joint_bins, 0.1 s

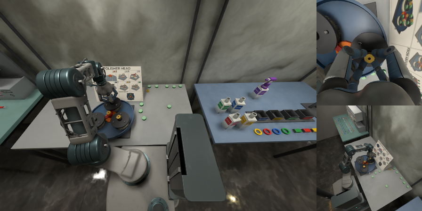R joints 15 64 24 96 0 60 65, 300 -439 140, 0 1 -100, -81 -59 -1, 22, tips 0 -21 156, 21 0 157, 0 20 156, -20 0 157. Torso joints 579. Base. Head -90 52. Camera -60 88 744, 0 -62 -79, -100 0 0

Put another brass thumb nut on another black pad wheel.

126 130 129 127 127 129 174 11 128 128 128 128 128 128 128 128 128 128 128 128 128 128 128 128 128 128
